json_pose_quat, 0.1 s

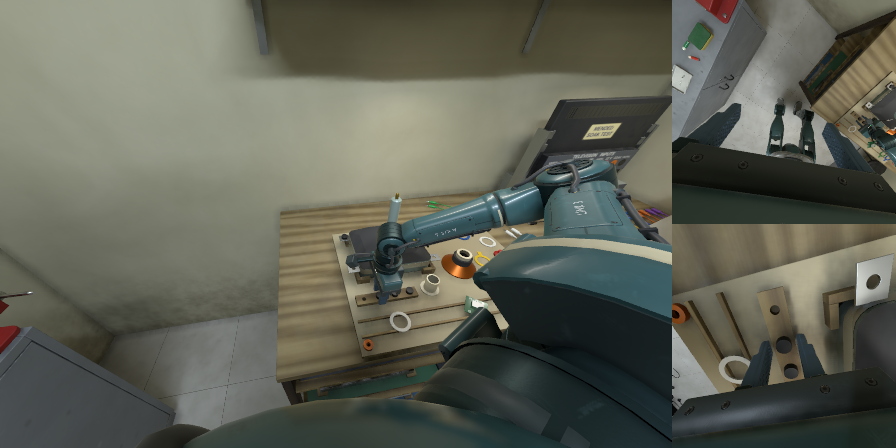R 334 -359 37, 1 -1 -100, 91 -41 1, 34. L 500 182 564, 0 0 -100, 0 -100 0, 110. Base. Head -34 39. Camera 100 -49 582, 64 -44 -62, -57 -82 0
{"right": {"position": [0.334, -0.359, 0.037], "rotation": [0.006, 0.841, 0.541, -0.001], "gripper": 0.034}, "left": {"position": [0.500, 0.182, 0.564], "rotation": [0.001, 1.000, 0.001, 0.001], "gripper": 0.110}, "base": [0.000, 0.000, 0.000], "head": [-0.602, 0.674]}

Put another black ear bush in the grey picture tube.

{"right": {"gripper": 0.015}, "head": [-0.601, 0.674]}
